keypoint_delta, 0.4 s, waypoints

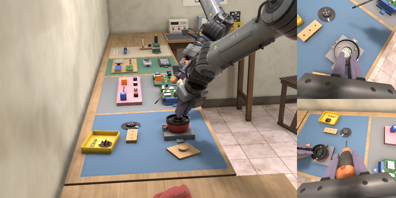R 103 372 1322, -65 71 -27, -38 1 92, 33. L 95 452 1138, -28 83 49, 86 -1 50, 14. Base. Camera 544, -1 33 94, 100 4 0

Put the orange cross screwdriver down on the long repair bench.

R500500500495500512505500488 L500500500500500500500500500 B500500500
